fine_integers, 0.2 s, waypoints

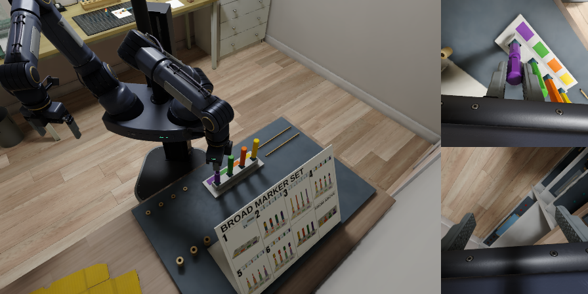R 390 -201 1077, 0 0 -100, 0 100 0, 110. L 418 321 1016, 0 0 -100, -100 10 0, 20. Base. Camera 905 366 1726, -62 -4 -78, -9 100 2
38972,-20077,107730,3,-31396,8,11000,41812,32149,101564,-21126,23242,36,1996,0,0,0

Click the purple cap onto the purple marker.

38995,-20078,107720,3,-31405,11,11000,41817,32145,100997,-21127,23234,34,23,7,-8,-2
